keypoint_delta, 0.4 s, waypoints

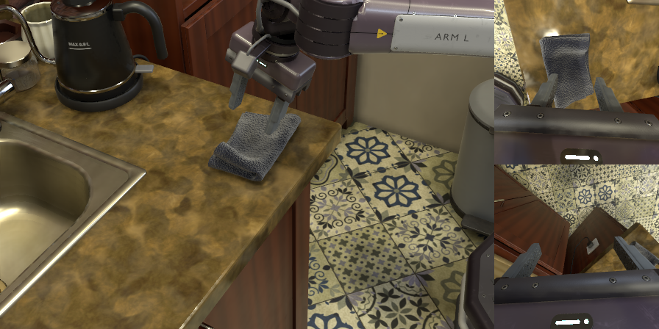R 120 442 1087, 0 100 0, 24 0 -97, 110. L -18 613 790, -26 96 11, -77 -27 58, 55. Camera 1490, -3 67 74, 100 5 0

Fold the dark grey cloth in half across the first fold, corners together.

R500500500499500501499501501 L500496502506505480450486467
